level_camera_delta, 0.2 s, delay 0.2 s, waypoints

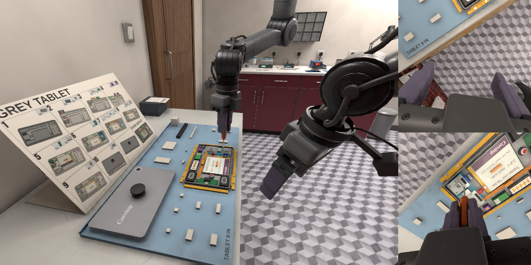R 81 282 561, 0 100 1, -68 0 -73, 16. L 167 257 285, -16 96 23, 82 0 58, 94. Base. Camera 395, -1 47 88, 100 1 0

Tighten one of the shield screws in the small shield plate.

R501501500499590500499 L500500500 B499500500
